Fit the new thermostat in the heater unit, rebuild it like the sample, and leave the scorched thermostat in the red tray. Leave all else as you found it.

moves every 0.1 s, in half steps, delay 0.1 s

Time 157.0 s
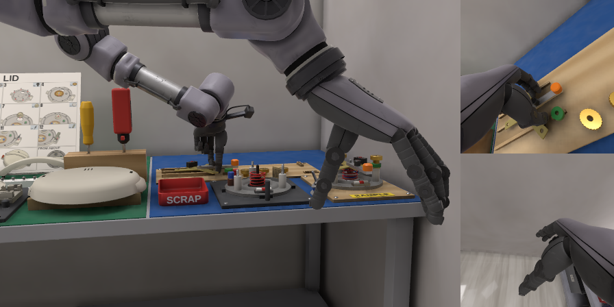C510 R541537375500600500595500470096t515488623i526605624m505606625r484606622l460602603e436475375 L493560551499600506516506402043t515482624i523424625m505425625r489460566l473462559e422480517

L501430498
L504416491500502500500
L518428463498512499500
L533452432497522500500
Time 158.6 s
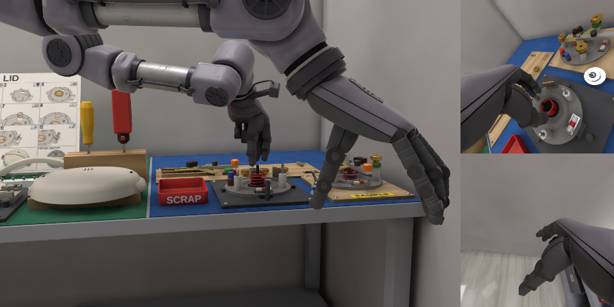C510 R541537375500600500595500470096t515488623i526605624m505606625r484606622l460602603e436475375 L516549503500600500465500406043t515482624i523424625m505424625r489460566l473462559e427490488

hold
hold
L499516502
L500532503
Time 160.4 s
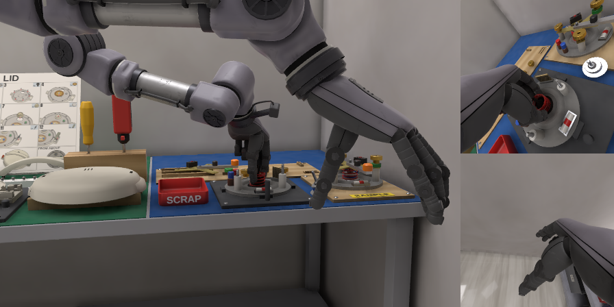C510 R541537375500600500595500470096t515488623i526605624m505606625r484606622l460602603e436475375 L516557503500600500465500406031t515479625i522431626m505433626r489460566l473462559e428490487

Lt501489498i500505499m500501499r500500498l500500498
Lr500500497
L500498500i500505499m500503499r500500497l500500497
L500490500i500506499r500500497
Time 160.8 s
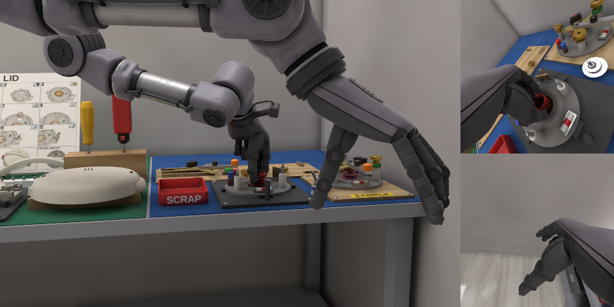C510 R541537375500600500595500470096t515488623i526605624m505606625r484606622l460602603e436475375 L516557503500600500465500406029t515476624i522431625m505432625r489460563l473462557e428490487

L500480500r500500497l500500498
L500468500m500504499r500500497l500500498
L500456503r500499497l500500498
L502440514t501491498r500499497l500499498
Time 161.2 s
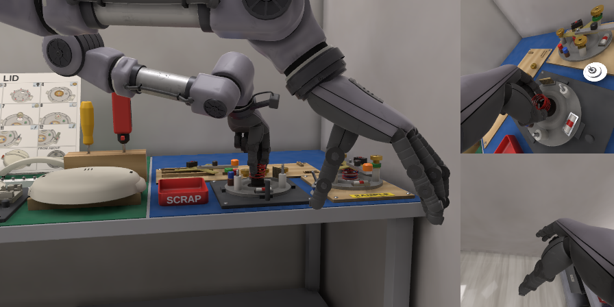C510 R541537375500600500595500470096t515488623i526605624m505606625r484606622l460602603e436475375 L516550504500600500465500406029t515476624i522431626m505433625r489460559l473462554e426490488

L502430531l500499498
L502452564t501490498i499507498r500499498l500499498
L502484594t501489498m500504498l500499498
L503498610m500505498r500499499
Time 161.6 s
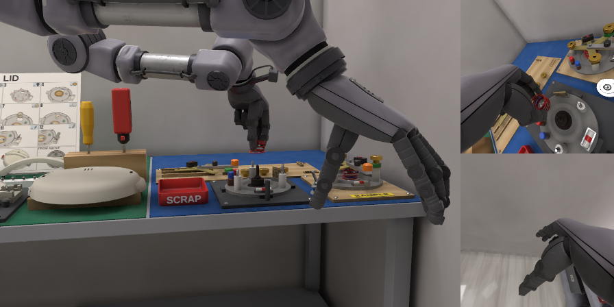C510 R541537375500600500595500470096t515488623i526605624m505606625r484606622l460602603e436475374 L517540516500600500465500406029t515476624i522432625m505433625r488458557l473461552e426486503

L506500609r500499499l500499499
L506500609t501488498m500504499
L505500611
L504502608
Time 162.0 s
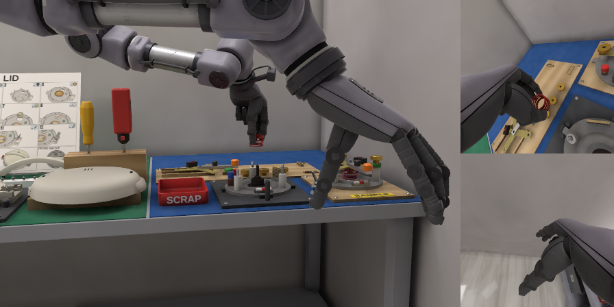C510 R540537375500600500595500470096t515488623i526605624m505606625r484606622l460602603e436475375 L518540540500600499465499406029t515476624i522432625m505433625r488457556l472460551e428476522

L503512602
L504544575
L500574543
L499580514
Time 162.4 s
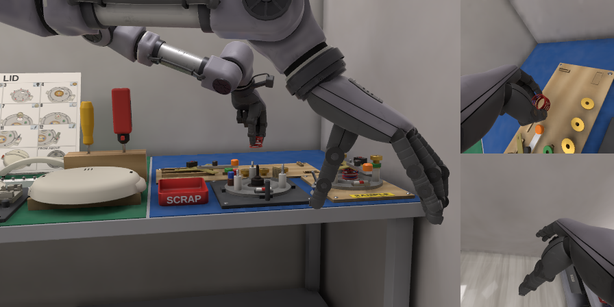C510 R541537375500600500595500470096t515488623i526605624m505606625r484606622l460602603e436475375 L518549557500600499465499406029t515476625i522432625m505433625r488457556l472460551e432474524

L500566503
L501546496
L499528494
L500512497
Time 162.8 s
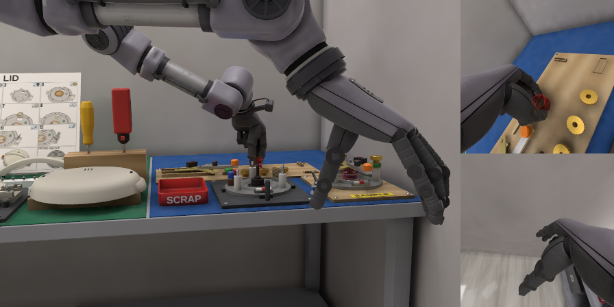C510 R540537374500600500595500470096t515488623i526605624m505606625r484606622l460602603e436475375 L518560558500600499465499406029t515476625i522432625m505433625r488457556l472460551e436478517

hold
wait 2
Lt501494499i500504499m500502499
Lt501500500i500501500m500501500
L500502500t500501500i500499500m500499500
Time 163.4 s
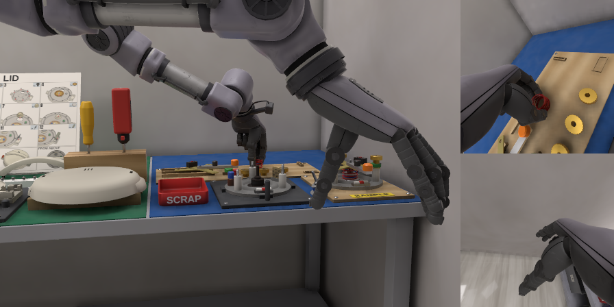C510 R541537375500600500595500470096t515488623i526605624m505606625r484606622l460602603e436475375 L518560558500600500465500406030t515477625i522431625m505433625r488457556l472460551e436478517

hold
Lt499500500i500499500m500498500
Lt500501500i500499500
L500500500t500505500i501495500m500495500
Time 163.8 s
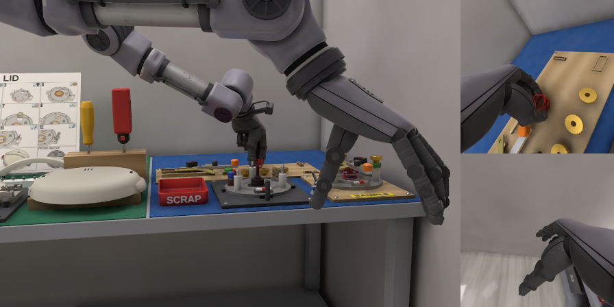C510 R541537375500600500595500470096t515488623i526605624m505606625r484606622l460602603e436475375 L518560558500600500465500406033t514478625i523430625m505431625r488457556l472460551e437478517

Lt500506500i501493500m500493500r500502505l500501504
Lt500504500m500494500r500503506
Li500498500r500502508l500501505
Lt501500500l500501504
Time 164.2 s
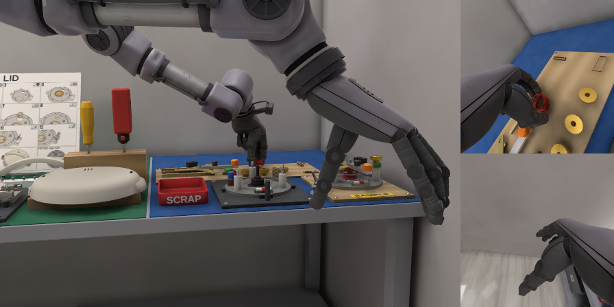C510 R541537375500600500595500470096t515488623i526605624m505606625r484606622l460602603e436475375 L518560558500600500465500406045t514483625i523423625m505424625r489460562l473461555e437478517

Lm500499500r500500504l500501504
hold
hold
L500488500
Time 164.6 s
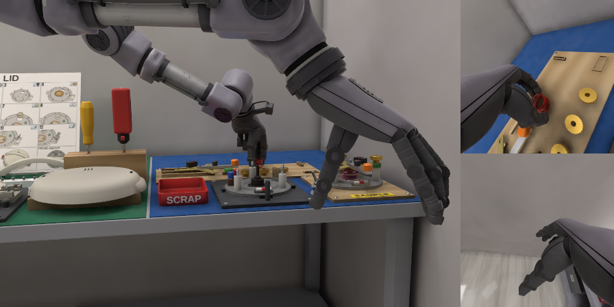C510 R541537375500600500595500470096t515488623i526605624m505606625r484606622l460602603e436475375 L518560558500600500465500406045t515483625i523423625m505423625r489460566l473462559e437478517

L500466500
L500440500
L501418496
L500422470
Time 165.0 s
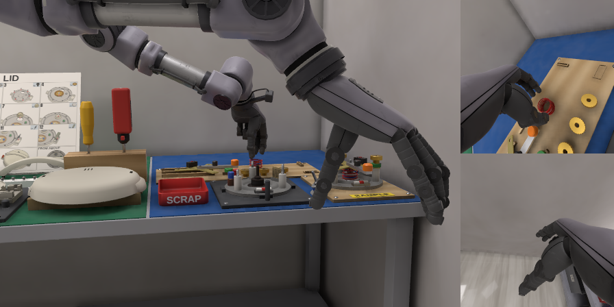C510 R541537375500600500595500470096t515488623i526605624m505606625r484606622l460602603e436475375 L518548557500600500465500406045t515483625i523423625m505423625r489460566l473462559e431473525

L498442433
L495470406
L496490395
L497498390
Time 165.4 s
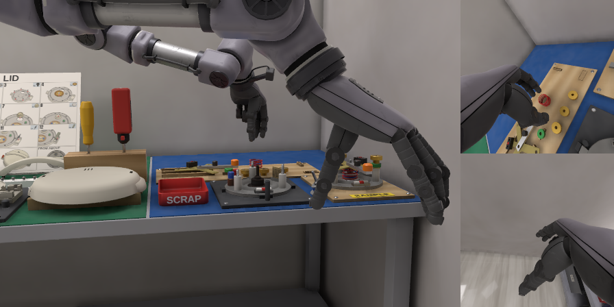C510 R541537375500600500595500470096t515488623i526605624m505606625r484606622l460602603e436475375 L518540540500600500465500406045t515483625i523423625m505423625r489460566l473462559e427477521

L497500388
L494500391
L497500390
L499514402
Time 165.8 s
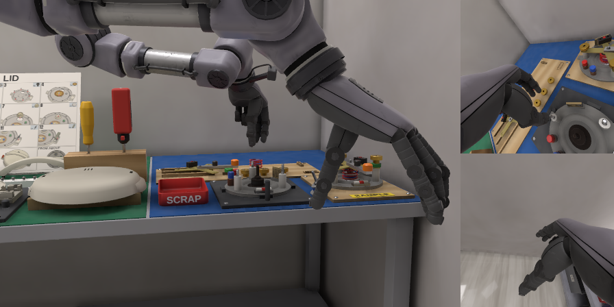C510 R540537375500600500595500470096t515488623i526605624m505606625r484606622l460602603e436475375 L517540516500600500465500406045t515483625i523423625m505423625r489460566l473462559e426486502

L498536419
L497550448
L497554478
L500542497
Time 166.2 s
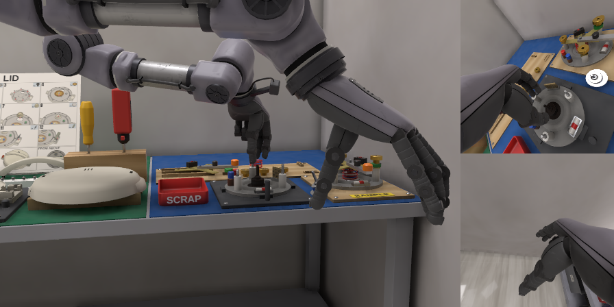C510 R540537374500600500595500470096t515488623i526605624m505606625r484606622l460602603e436475375 L517549503500600500465500406045t515483625i523423625m505423625r489460566l473462559e427490488

L499522502
hold
L500500500
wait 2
L500516500t500497500i500502500m500502500
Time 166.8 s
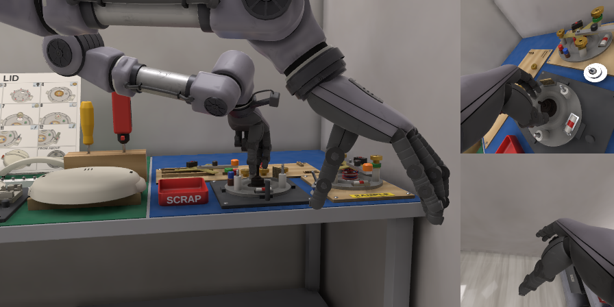C510 R541537375500600500595500470096t515488623i526605624m505606625r484606622l460602603e436475375 L516552504500600500465500406045t515483625i523423625m505423625r489460566l473462559e427490488

L500532500t500499500i500501500
L500534497t500494499i500503500m500503500
L500526500t500498500i500501500m500501500
L500514500t500498500m500501500
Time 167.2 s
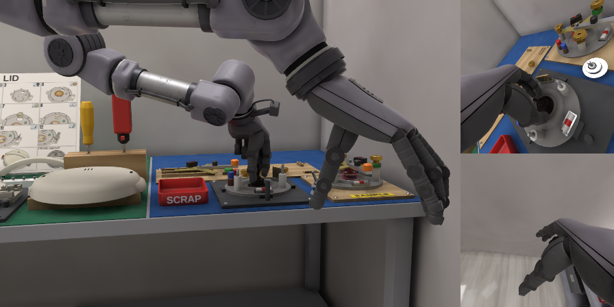C510 R541537375500600500595500470096t515488623i526605624m505606625r484606622l460602603e436475375 L516558503500600500465500406039t515480624i523426625m505425625r489460566l473462559e428490486

Lt500493499i500504499m500504499r500500499l500500499
Lt500499500i500501500m500501500r500500501l500500501
Lt500497500i500502500m500502500r500499500l500501500
Lt500501500r500500501l500500501
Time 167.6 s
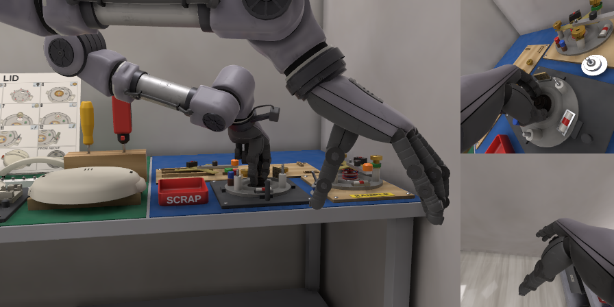C510 R541537375500600500595500470096t515488623i526605624m505606625r484606622l460602603e436475375 L516559503500600500465500406033t515476624i523428625m505428625r489460566l473463559e428490486

Lt500497500i500504500m500504500
Lt500496500i500504500m500504500
Li500504500m500505500
Lt500496500i500504500m500505500
Lt500501500i500504500m500505500
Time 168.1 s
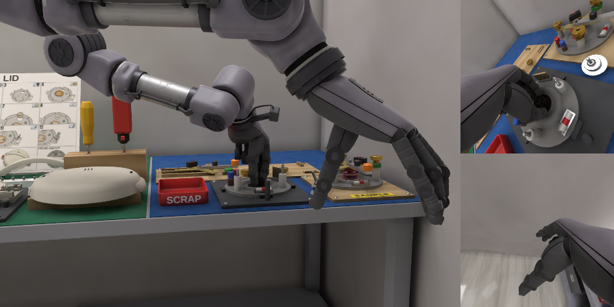C510 R541537375500600500595500470096t515488623i526605624m505606625r484606622l460602603e436475375 L516559503500600500465500406025t515473624i522433625m505433625r489460566l473462560e428490486

Li500499500m500505500
Lt500497500i500501500m500501500r500500499
Lt501489498i500503499m500501499r500500498l500500498
Lt501487497i500505499m500502498r500500497
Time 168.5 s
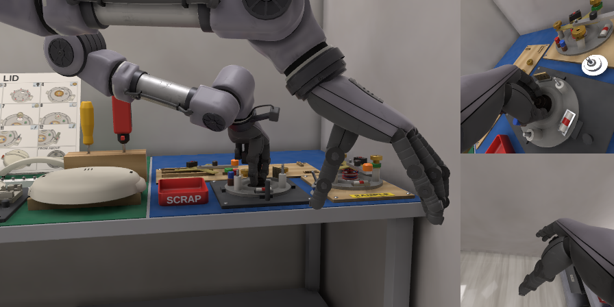C510 R541537375500600500595500470096t515488623i526605624m505606625r484606622l460602603e436475375 L516559503500600500465500406023t515473625i522434625m505436626r489460566l473462560e428490486

Lt500491498i500504499r500500497l500500497
L502490501t501491498i500505499r500500497
L502478501m500504499r500500497l500500498
L502462501r500500497l500500498
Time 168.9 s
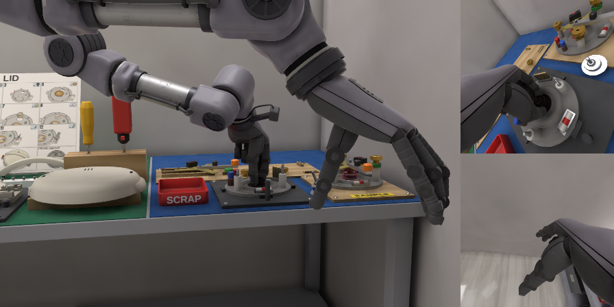C510 R540537375500600500595500470096t515488623i526605624m505606625r484606622l460602603e436475375 L516557503500600500465500406021t515471624i522434625m505436625r489460562l473462557e428490487

L497448500r500500497l500500498
L487432498500498500500t501490497r500499497l500500498
L469426494500494500500t501489497i499506498m500504498r500499497l500499498
L440452487500490500500t501488496i499507498m500505498l500499498
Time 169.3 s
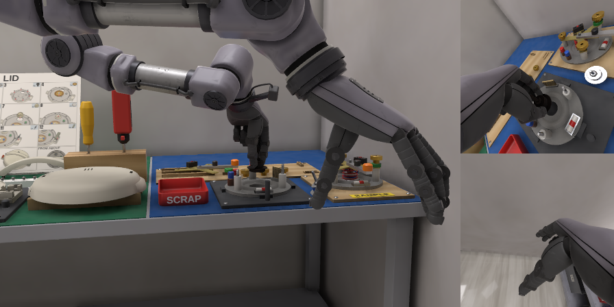C510 R541537375500600500595500470096t515488623i526605624m505606625r484606622l460602603e436475375 L514545503501600500466500406021t515471624i522433625m505436625r488459558l473462554e423490490

L414480481500484500500r500499498l500499498
L400498477500480503500l500499498
L398500479500480503500t501488497r500498499
L398500479500482500500
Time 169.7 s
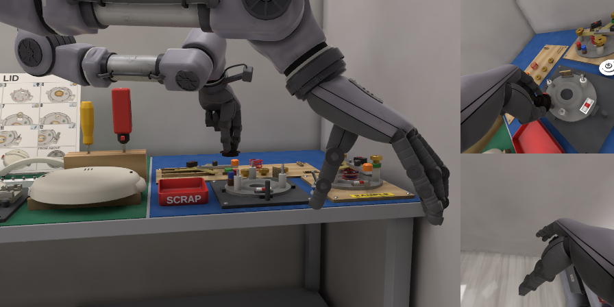C510 R541537375500600500595500470096t515488623i526605624m505606625r484606622l460602603e436475374 L496540499500600500478500403021t515470624i522434625m505436625r488458556l472461551e407490486

L403506480500482500500
L426530485500486500500
L457552490500492500500
L481556496499496502500
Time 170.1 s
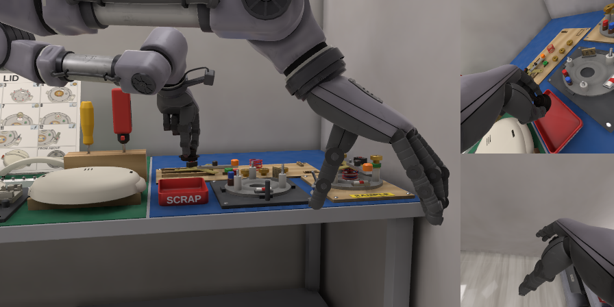C510 R540537375500600500595500470096t515488623i526605624m505606625r484606622l460602603e436475375 L478544495501600500489500401021t515470624i522434625m505436625r488457556l472460551e394487480

L494546498
L502526501
hold
hold
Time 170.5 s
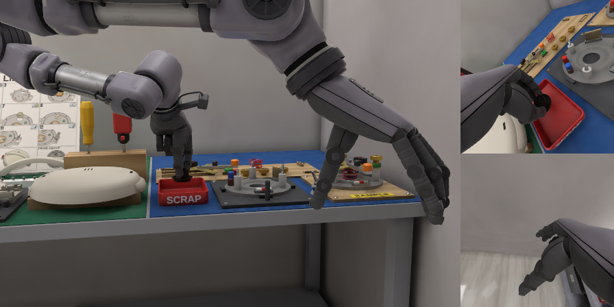C510 R541537375500600500595500470096t515488623i526605624m505606625r484606622l460602603e436475375 L476552495500600500490500400021t515470624i522434625m505436625r488457556l472460551e394487480

hold
hold
hold
L501498498
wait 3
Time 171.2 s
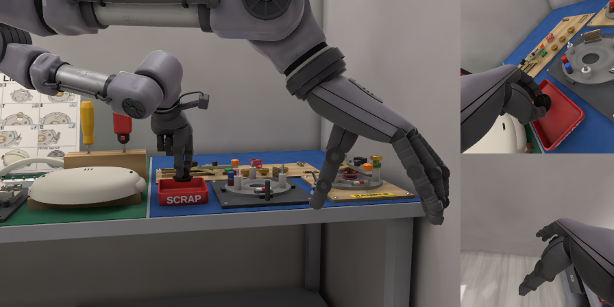C510 R541537375500600500595500470096t515488623i526605624m505606625r484606622l460602603e436475375 L477552495500600500490500400021t515470624i522434625m505436625r488457556l472460551e394488480

L499512502
L498524503
L498530503
L500528500
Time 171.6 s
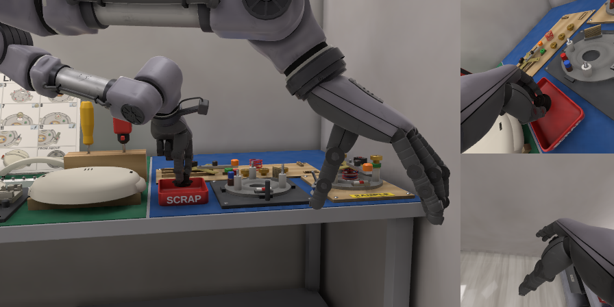C510 R540537375500600500595500470096t515488623i526605624m505606625r484606622l460602603e436475375 L476556495500600500490500400021t515470624i522434625m505436625r488457556l472460551e395488480

L500522500
L500516500
L500508500
L500502500
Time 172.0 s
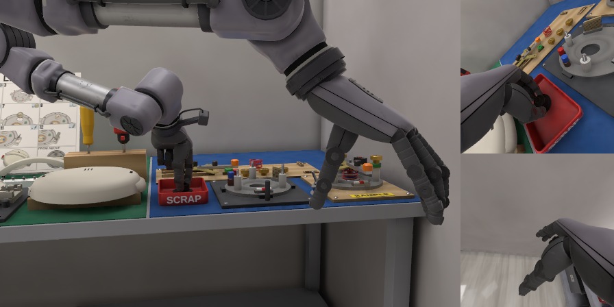C510 R541537375500600500595500470096t515488623i526605624m505606625r484606622l460602603e436475375 L476560495500600500490500400021t515470624i522434625m505436625r488457556l472460551e396488480

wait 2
Lt501494499i500504499m500503499
Lt500501500i500501500m500501500
Li500499500m500499500
hold
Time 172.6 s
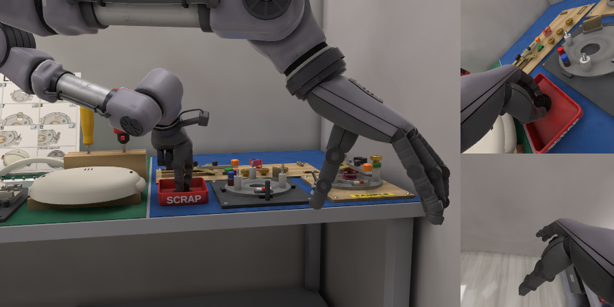C510 R541537375500600500595500470096t515488623i526605624m505606625r484606622l460602603e436475375 L476560495500600500490500400023t515472624i522433625m505436625r488457556l472460551e396488480

Lt500500499i500498500m500498500
Lt500501500
Lt500505500i500495500m500495500
Lt500506500i501495500m500493500r500502505l500501504
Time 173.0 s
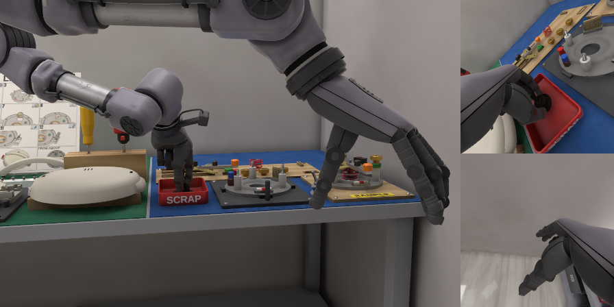C510 R541537375500600500595500470096t515488623i526605624m505606625r484606622l460602603e436475375 L476560495500600500490500400026t515473624i522431625m505434625r488457556l472460551e396488480

Lt500505500r500501505
Li500499500r500501505l500501505
Lr500501505l500501504
Lr500501505l500501504
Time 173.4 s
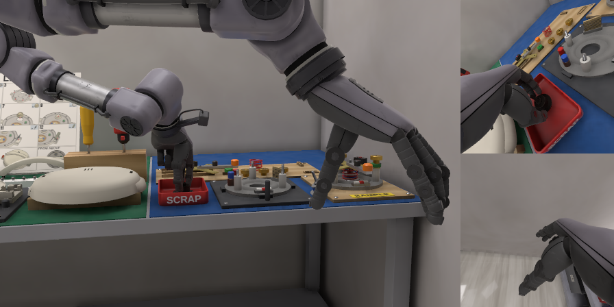C510 R541537375500600500595500470096t515488623i526605624m505606625r484606622l460602603e436475375 L476560495500600500490500400037t515479624i523427625m505427625r488458561l473462556e396488480

Lr500501504
hold
L500488500t500501500
L500468500
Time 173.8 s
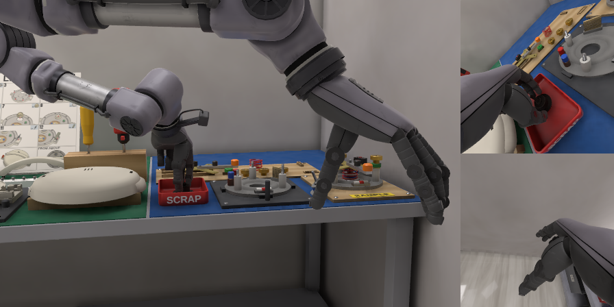C510 R541537375500600500595500470096t515488623i526605624m505606625r484606622l460602603e436475375 L476560495500600500490500400037t515479624i523427625m505427625r489460566l473462559e396488480

L502444501
L506422499501502498500
L528422499504506495500
L560442497507514490500
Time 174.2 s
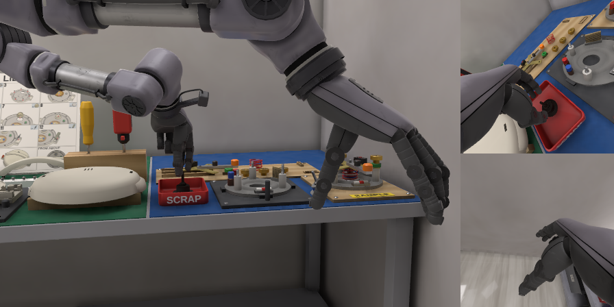C510 R540537375500600500595500470096t515488623i526605624m505606625r484606622l460602603e436475375 L477546495501600500489500401038t515480624i523427625m505427625r489460566l473462559e394487480

L588468496510520487500
L596488495511524486500
L602496494510526483500
L604500495509526482500
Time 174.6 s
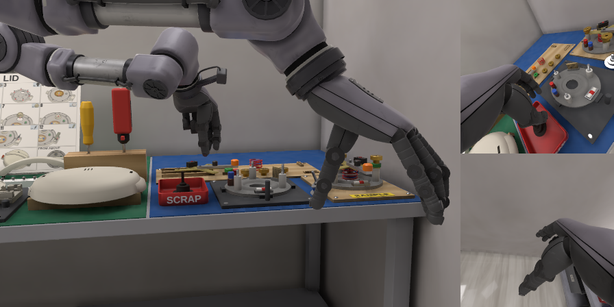C510 R541537375500600500595500470096t515488623i526605624m505606625r484606622l460602603e436475375 L497540494511599506474509404038t515480624i523427625m505427625r489460566l473462559e406490480

L602500497506526482500
L601502495506526482500
L604502495507526480500
L604502495506526479500
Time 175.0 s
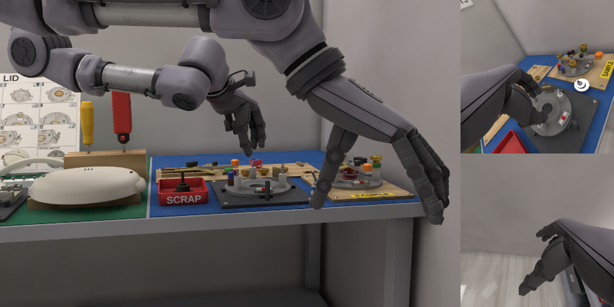C510 R540537375500600500595500470096t515488623i526605624m505606625r484606622l460602603e436475375 L520540494525596508458519411038t515480624i523427625m505427625r489460566l473462559e418491481

L595512496503522482500
L583532499501518486500
L562546501500512490500
L536550502
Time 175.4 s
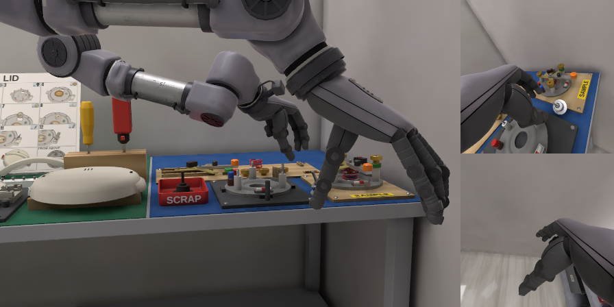C510 R541537375500600500595500470096t515488623i526605624m505606625r484606622l460602603e436475375 L540544493537593506448527419038t515480624i523427625m505427625r489460566l473462559e431490482

L517540500
hold
L500504500
hold
